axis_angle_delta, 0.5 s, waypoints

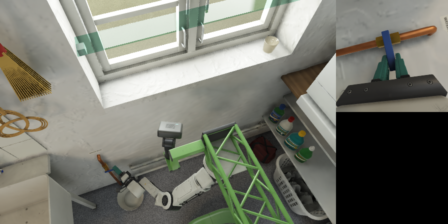R 680 536 500, 87 49 5, -2 -6 100, 20. Camera 74 284 2020, 51 -13 -85, -32 -95 -4

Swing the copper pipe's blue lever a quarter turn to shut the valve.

position: 0.1 0.0 -0.7; rotation: 0.92 0.38 0.10 2.6; gripper: 4.9
